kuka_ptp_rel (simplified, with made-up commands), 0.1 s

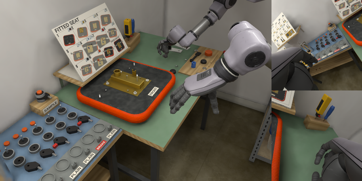R joints -43 4 102 -38 -67 119, 110 -403 92, 6 -2 -100, -12 -99 2, 7, tips 16 31 108, 22 62 110, 5 44 74, -11 40 66, -27 37 59. L joints 10 36 124 52 -89 -18, 475 325 399, 6 6 -100, -74 67 0, 96, tips 15 12 123, 26 -105 124, 5 -106 125, -16 -106 122, -40 -102 103. Torso joints 652. Base. Camera 863 733 893, -35 -70 -62, -89 46 -3

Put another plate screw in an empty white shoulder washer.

R: PTP_REL {A1 -0.58, A2 -0.74, A3 -1.09, A4 0.39, A5 -1.29, A6 3.52}
R: GRIP(7.3)
